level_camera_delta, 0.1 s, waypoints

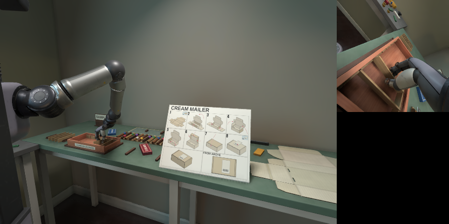R -394 381 977, 0 100 1, -93 0 36, 7, tips 12 30 104, 20 49 105, 5 49 105, -8 33 55. Base. Camera 411, 0 20 98, 100 -1 0

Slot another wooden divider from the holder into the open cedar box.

R494471502500500500503t500498500i500502500m500502500r500500500 B500500500
